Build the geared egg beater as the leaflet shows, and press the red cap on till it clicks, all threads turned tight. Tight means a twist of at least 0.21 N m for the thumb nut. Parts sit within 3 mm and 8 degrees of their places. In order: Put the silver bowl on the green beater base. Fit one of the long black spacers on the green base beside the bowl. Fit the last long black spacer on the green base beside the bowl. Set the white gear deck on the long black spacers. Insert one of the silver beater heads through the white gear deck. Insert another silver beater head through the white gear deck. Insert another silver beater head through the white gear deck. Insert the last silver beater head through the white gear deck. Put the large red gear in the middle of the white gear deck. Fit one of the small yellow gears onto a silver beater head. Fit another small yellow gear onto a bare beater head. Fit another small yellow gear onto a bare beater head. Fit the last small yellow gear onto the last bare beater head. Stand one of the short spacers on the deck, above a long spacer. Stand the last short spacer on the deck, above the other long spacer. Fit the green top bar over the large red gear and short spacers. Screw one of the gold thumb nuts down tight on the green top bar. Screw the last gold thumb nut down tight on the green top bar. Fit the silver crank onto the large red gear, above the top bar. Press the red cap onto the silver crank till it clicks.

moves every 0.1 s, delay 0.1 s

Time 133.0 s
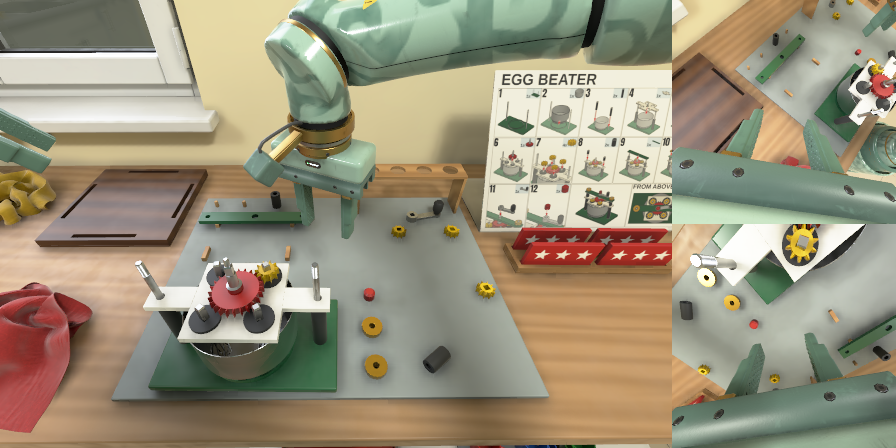C542 R501573336502600506408500539050e561503295 L409549341554578530548501412050e366539262 E500542

R531506528503482499500
R529511526503482500500
R527517524503483500500
R526522523503483500500
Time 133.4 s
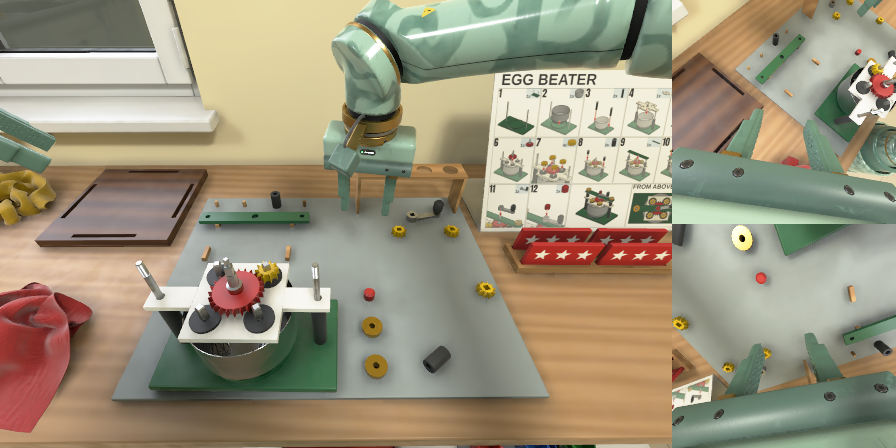C542 R514577347501599510401500513050e568508297 L409549341554579530548501412050e366539262 E500542

R524526522503483500500
R523528521503483500500
R522530520503483500500
R522530520503483501500
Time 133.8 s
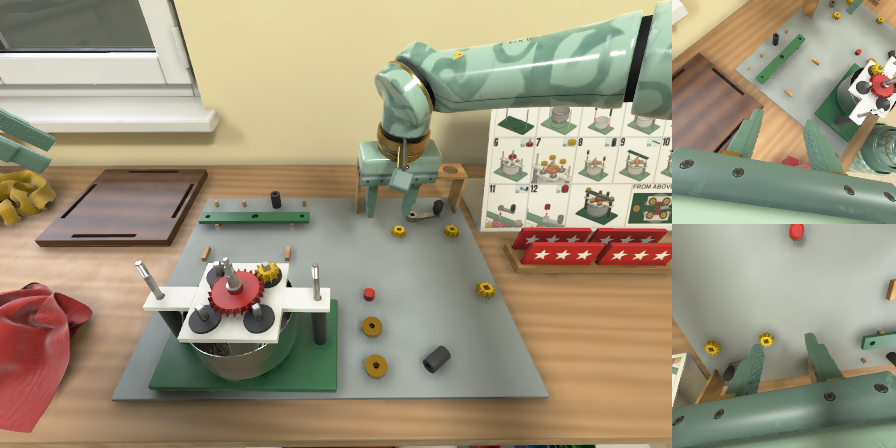C542 R525589357498599514401500487050e574517299 L409549341554579530548501412050e366539262 E500542

R521528519503484501500
R513517511502490500500
R504505503
R499499500501500500500
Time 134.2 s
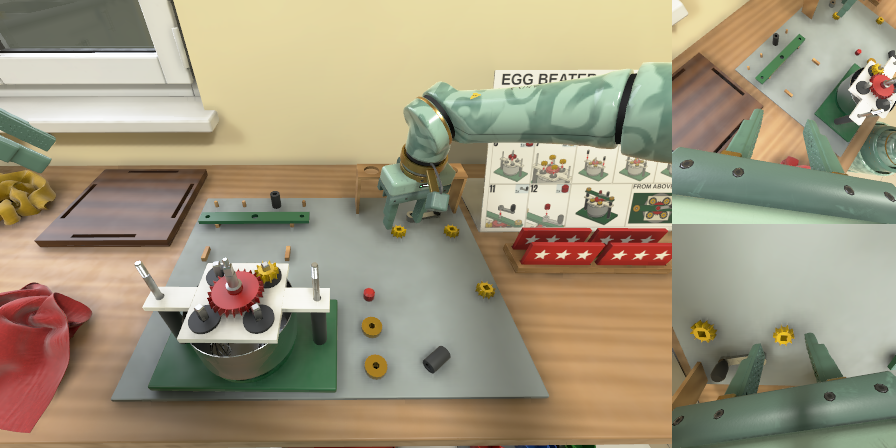C542 R532599363495599516405500469050e577523300 L409549341554579530548501412050e366539261 E500542

hold
R500501500
R499507500501502500500
R497513500501503500500
